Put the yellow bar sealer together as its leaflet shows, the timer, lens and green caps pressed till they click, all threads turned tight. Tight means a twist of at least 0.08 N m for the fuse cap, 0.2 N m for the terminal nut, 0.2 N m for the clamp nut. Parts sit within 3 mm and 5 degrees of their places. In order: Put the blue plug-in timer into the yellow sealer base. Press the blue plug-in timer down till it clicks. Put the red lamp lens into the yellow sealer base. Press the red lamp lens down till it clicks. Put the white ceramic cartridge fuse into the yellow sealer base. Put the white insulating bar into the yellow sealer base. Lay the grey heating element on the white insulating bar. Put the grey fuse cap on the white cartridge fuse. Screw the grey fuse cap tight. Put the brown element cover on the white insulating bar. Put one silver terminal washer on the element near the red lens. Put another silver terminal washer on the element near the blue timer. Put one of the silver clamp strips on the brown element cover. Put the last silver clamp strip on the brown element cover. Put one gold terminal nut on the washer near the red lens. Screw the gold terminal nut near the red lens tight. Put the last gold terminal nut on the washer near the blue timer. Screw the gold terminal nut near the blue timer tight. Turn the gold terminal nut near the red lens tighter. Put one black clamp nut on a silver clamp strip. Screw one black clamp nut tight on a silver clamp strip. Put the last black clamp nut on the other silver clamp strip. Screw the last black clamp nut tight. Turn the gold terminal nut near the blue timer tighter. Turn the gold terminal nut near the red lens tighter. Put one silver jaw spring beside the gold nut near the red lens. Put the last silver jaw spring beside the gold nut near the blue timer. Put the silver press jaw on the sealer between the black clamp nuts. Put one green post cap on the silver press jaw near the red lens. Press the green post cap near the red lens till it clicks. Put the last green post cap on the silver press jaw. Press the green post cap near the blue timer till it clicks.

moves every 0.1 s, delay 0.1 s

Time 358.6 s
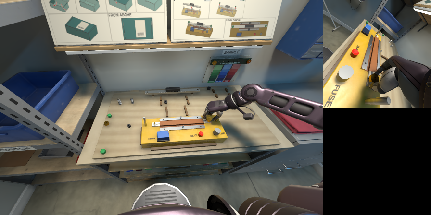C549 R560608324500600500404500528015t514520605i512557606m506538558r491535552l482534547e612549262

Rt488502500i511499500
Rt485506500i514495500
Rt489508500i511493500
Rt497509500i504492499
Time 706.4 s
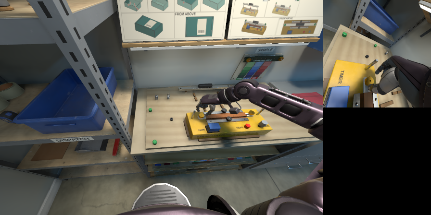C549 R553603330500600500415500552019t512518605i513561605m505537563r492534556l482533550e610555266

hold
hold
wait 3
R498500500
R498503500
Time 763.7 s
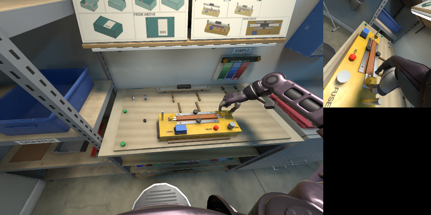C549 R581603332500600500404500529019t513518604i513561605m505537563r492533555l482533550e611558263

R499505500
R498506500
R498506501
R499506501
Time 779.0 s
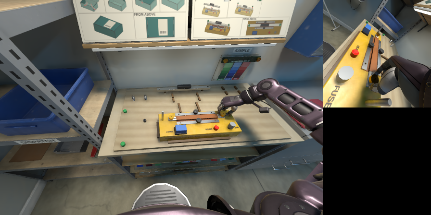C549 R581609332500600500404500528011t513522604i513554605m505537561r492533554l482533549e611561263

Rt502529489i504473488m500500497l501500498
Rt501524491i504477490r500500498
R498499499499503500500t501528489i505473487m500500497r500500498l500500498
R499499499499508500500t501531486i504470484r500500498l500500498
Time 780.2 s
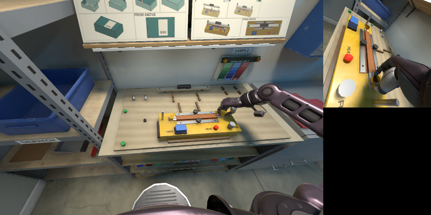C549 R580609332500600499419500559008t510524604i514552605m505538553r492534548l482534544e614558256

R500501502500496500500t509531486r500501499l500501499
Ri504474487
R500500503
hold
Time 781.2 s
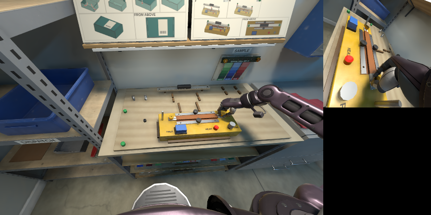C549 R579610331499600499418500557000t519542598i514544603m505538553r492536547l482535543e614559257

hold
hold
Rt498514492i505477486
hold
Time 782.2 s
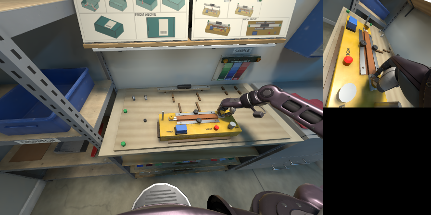C549 R580609331500600499418500558009t518526601i513558606m505537559r492534553l482533548e614559256

Rt495491501i499503500l500500501
Rt499501501i500499500m500500502
Rm500500502r500500502l500500501
Rt501505500
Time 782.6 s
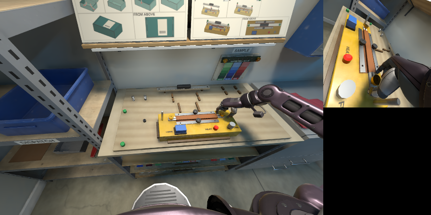C549 R580610331500600499418500558025t512513604i511565607m505536561r492534554l481534549e614559256

Rt501503500l501499501
Rl501499501
R499500500500496500500
R500499500500491500500
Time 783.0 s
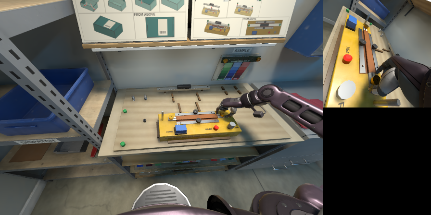C549 R580610331500600499418500557022t513517604i512565607m505536562r492534556l482533550e613559256

R500499501500486500500
R500499501500484500500i500499500
R499500500500484500500
R499500499500484500500
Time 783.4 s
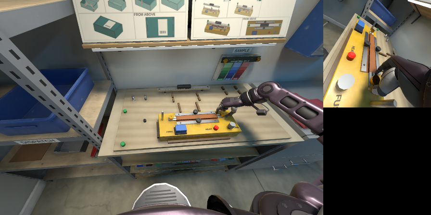C549 R580610332500600499408500539021t513517604i512564607m505536562r492534556l482533550e612561260

R498499499500488500500t500501501
hold
hold
hold
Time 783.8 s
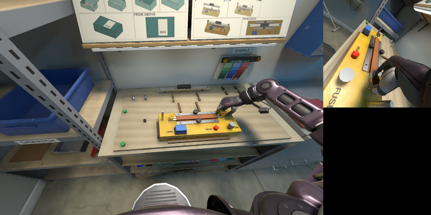C549 R580610332500600499404500529020t513518605i512564607m505536562r492534556l482533550e611562263

hold
R501499501501500499500
R502499503
R502499503
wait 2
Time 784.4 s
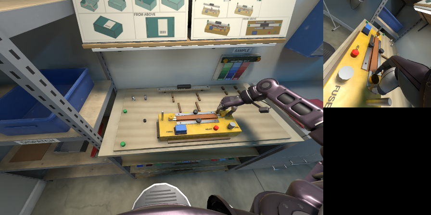C549 R581609333500600500404500529020t513518605i512564607m505536562r492534556l482533550e611562263

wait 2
R499499499t500505500i500490500
R498499499
Rt500505500i501489500
Rt499500500i501490500
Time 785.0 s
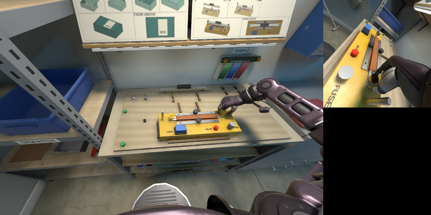C549 R581609332500600500404500529013t513520605i512556607m505536562r492534556l482533550e611562263

Rt500506498i501490498
Rt501519494i503478492m500500498r500500498l500501498
Rt503531488i506469484m500500497l500500498
Rt504534485i507467481r500500497l501500498
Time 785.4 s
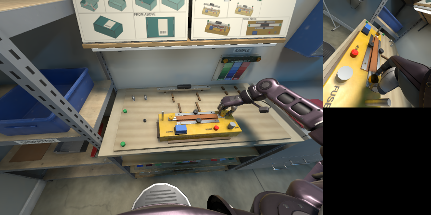C549 R581609332500600500404500529011t513521604i512553607m505537561r492534554l482533549e611562263

Ri507466481m500500497l501500498
Rm500500497r500500498
Rt502533486i507466482r500500498l500500498
R499498498501502500500t501532486m500500497r500500498l500500498
R499498498501507500500
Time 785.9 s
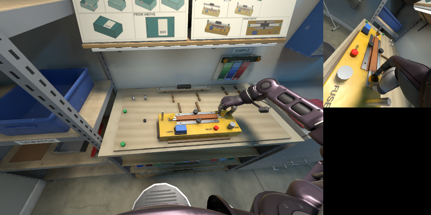C549 R581609333500600500404500529010t515522604i513552606m505537557r492534552l483533546e611562263

R499499498500512500500t501533485m500500498r500500498l500500498
R499499499500514500500t502533486i507465481m500500498r500500498
R500499499500514500500
R500499499500514500500m500501498r500501498l500501499
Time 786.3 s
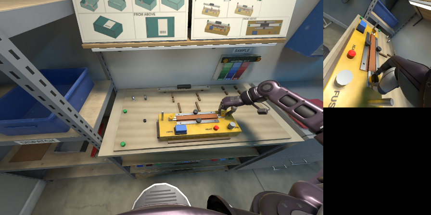C549 R581609333500600500410500544010t512522604i513552606m505537554r492534549l482533544e612560259

R499499499500514500500
R499499500500514500500t507532486
R500498500500514500500
R500499500501514500500t509532486r499501499l500501499
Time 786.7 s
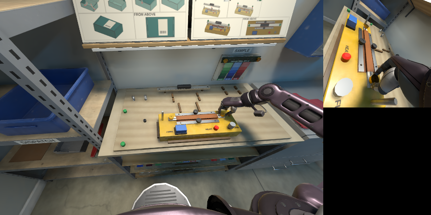C549 R581609333500600500420500560010t509523604i514552606m505538553r492535548l482534543e614559256

R500499499501514500500
R500499499500514500500
R500499499500514500500t511533486
R500499499500514500500
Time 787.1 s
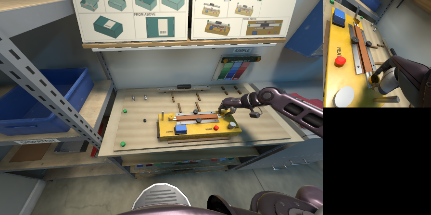C549 R581609333500600500433500574009t507523604i514551606m505538553r491536547l482535542e615557253

R500499499500515499500t514533486i506467482
R500499499500515499500
R501499499500515499500t516532486
R501499499500514500500
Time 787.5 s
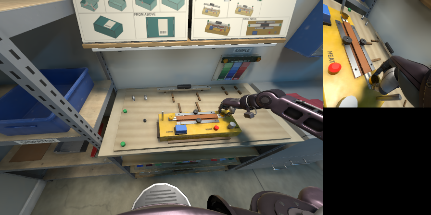C549 R581609333500600501448499585009t506523604i514551606m505538553r491536547l482535542e615556251

R501499499500513500500t517533485
R501499499500510500500
R501499499500507499500t519533485
R501499499500506499500
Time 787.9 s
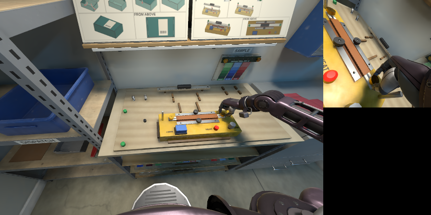C549 R581609333499600501461499592009t505523604i514551606m505538553r491536547l482535542e615556250

R499499499500500500500
Rt520533484
hold
hold
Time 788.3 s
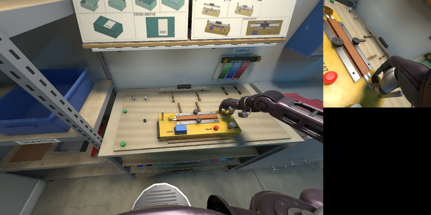C549 R580609333499600501461499592009t506523604i514551606m505538553r491536547l482535542e615556250

hold
Rt517533485i506468483
Rt510516496i501484495
Rt500499500i500501500
Rt500498500i500502500
Rt501496500i501504500
Rt503490500i500511499m500499503r500500501l500499502
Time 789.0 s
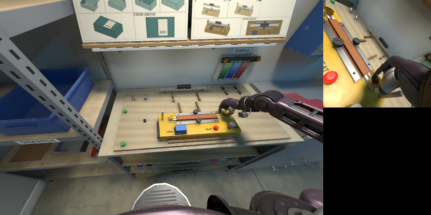C549 R580609333499600501461499592013t505520604i514554607m505538553r491536547l482535542e615556250

Rt505491500i499511498m500500505r500499503
Rt505497500i499507498m500500505r501497504l500498505
Rt504502500i499501499m500500505r500499505
R499498500i499498500m500499504l500500502
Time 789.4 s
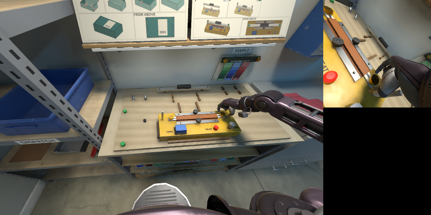C549 R580609333499600501461499592025t511513604i513564605m505537558r492534550l482533546e615556250

R499496500m500499504r500500502l501500501
R499493500r500500502l501500501
R498491500
R499488500r500500502l500500501
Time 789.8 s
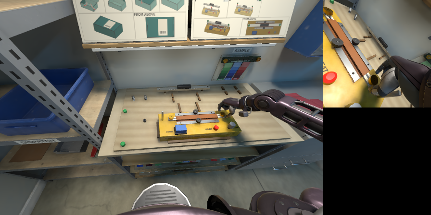C549 R580607333499600501461499592021t512516604i513562605m505536562r492534554l482533548e615555250

R499486499l500500501
R499488499l500500502
hold
hold
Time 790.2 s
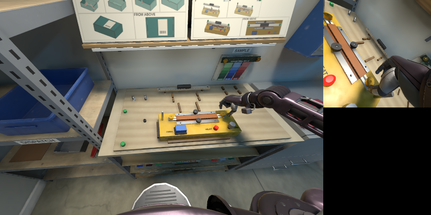C549 R580603333499600501461499592021t512516604i513562605m505536562r492534555l482533549e615554250

hold
hold
R499499500
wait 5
R498500500
hold
hold
R497500501
R488500504t501504500i501497500
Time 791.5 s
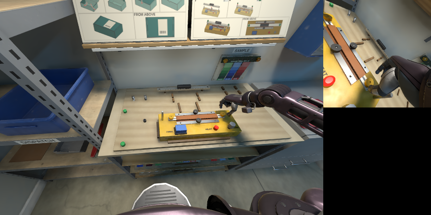C549 R580603333499600501461499592021t512516604i513562605m505536562r492534555l482533550e615555250

R477500510t502514498i502487498m500500498r500500498l500500498
R462501516500501500500t501505500i501495500m499500500r500501500l501500500
R452502521t501516496i501485496m500500498r500500498l500500498
R446502523500501500500t499494501i498507501m500500501r500500501l500500501
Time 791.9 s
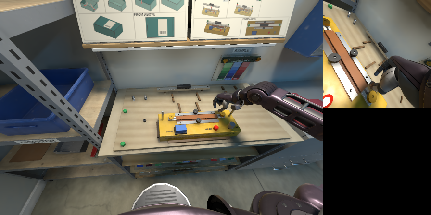C549 R568603339499600500462499593007t513525603i514553604m505536561r492534554l482533549e612560260

R444502524500501500500i499507501l500500501
R444502524
R444502524501501500500e468515544
R444502524501502499500e465512542
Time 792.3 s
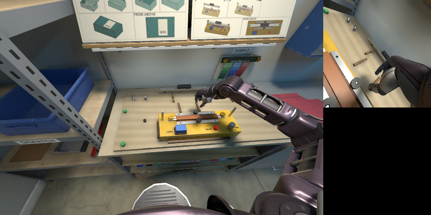C549 R546604348499600500463499593017t512519604i513560605m505536562r492534555l482533550e601568278

R444503523e461510541
R444503523500501500500
R445503523500501500500
R444503524
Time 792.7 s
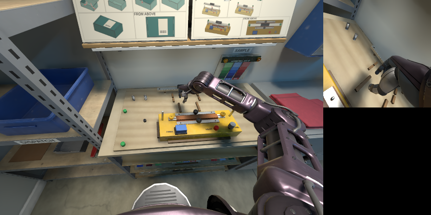C549 R525605358500600500465500594018t512518604i513560605m505536562r492534555l482533550e585572294

R444503523501501500500
R444503523
R445503523501501500500
R446502523500501500500
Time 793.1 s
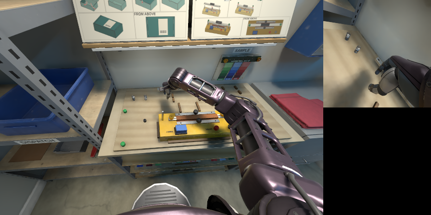C549 R503607368500600500466500594018t512518604i513560605m505536562r492534555l482533550e564573305

R445502523500501500500
R445502523501501500500
R447503523501501500500
R456503519501501500500
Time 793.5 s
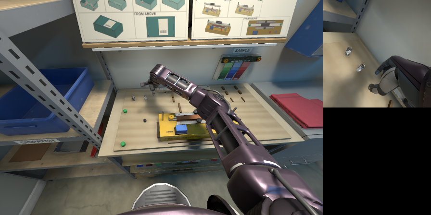C549 R483608378500600499467501595018t512518604i513560605m505536562r492534555l482533550e539570310

R467502514501501500500
R482500507e474489498
Re492491500
hold
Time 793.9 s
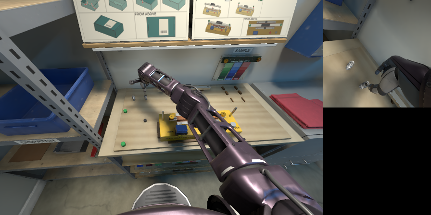C549 R474609382500600500468500595018t512518604i513560605m505536562r492534555l482533550e527566309

hold
hold
hold
hold
hold
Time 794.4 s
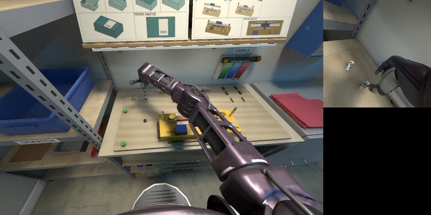C549 R474609382500600500468500595018t512518604i513560605m505536562r492534555l482533550e527566309

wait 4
R500499498
hold
hold
R500500499
hold
R500504499
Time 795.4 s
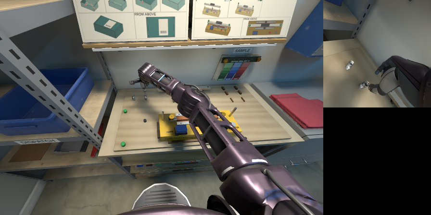C549 R474609381500600500468500595018t512518604i513560605m505536562r492534555l482533550e528566309

R501510499
R502518498
R502522499
R501521499
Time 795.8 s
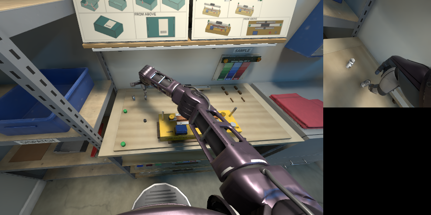C549 R475614381500600500468500595018t512518604i513560605m505536562r492534555l482533550e528569309

R500516499
R499511498
R500508498e498498501
R499504499e499496501
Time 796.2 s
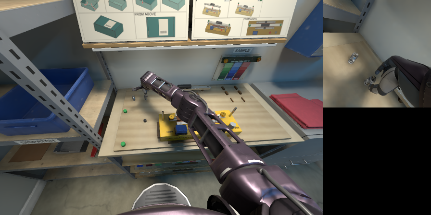C549 R475620381500600500468500595018t512518604i513560605m505536562r492534555l482533550e527571308

R500501500
hold
hold
hold
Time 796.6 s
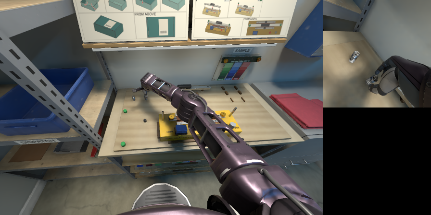C549 R475621381500600500468500595018t512518604i513560605m505536562r492534555l482533550e527570308

R499498498499500499500t501505500i500496500
hold
Rt500505500
Rt500504500i500496500
Rt500503500i500496500
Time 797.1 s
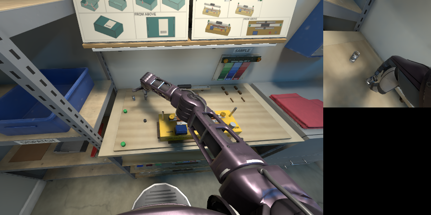C549 R475621381501600499468501595011t513523604i513557605m505536562r492534555l482533550e526570308

Rt500503500i500496500
Rt500503500i500495500
Rt500499500i500499500
Rt500504499i500495499m500500499r500500499l500500499
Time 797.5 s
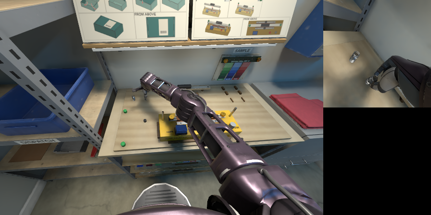C549 R475621381501600499468501595007t513525605i513553606m505536562r492534555l482533550e526570308

Rt501507498i501493498m500500497r500500497l500500498
Ri501494498l501500498
Rt500508498i501493498m500500497l501500498
Rm500500497r500500498l501500498
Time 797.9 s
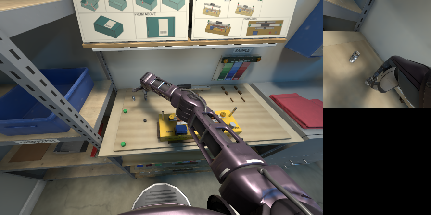C549 R475621381501600499468501595006t513526604i513552605m505536559r492534553l482533548e526570308

R499497499r500500498
R499494499m500500497r500500498l500500498
R500490499
R501486498m500500498r500501498l500500498
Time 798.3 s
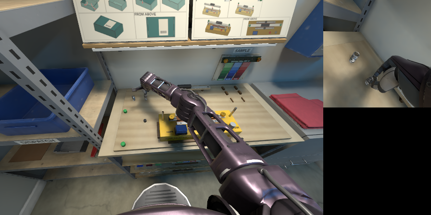C549 R475620381501600499468501595006t513526604i513552605m506537556r492534551l482533546e527569309

R503480497
R508474495500499500500e519487506
R519473492500497500500
R533477486500495500500m500501499r500501499l500501499
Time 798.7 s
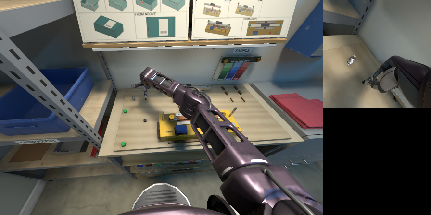C549 R477611380501600500467501595006t513526604i513552605m506537555r492535549l482533545e534565310

R544482481500494500500
R550485479500493500500
R552487478500492500500
R552487478499492500500
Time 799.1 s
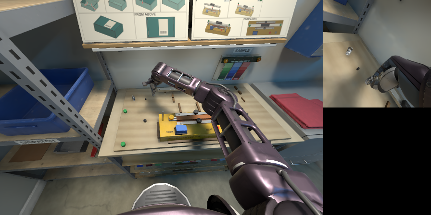C549 R494605373501600500460500591006t513526604i513552605m506538554r492535548l482534544e558565308

R552487478499492500500e556494482
R552487478499492500500e554493478
R552487478500492500500e551493475
R552487478500492500500e547495472
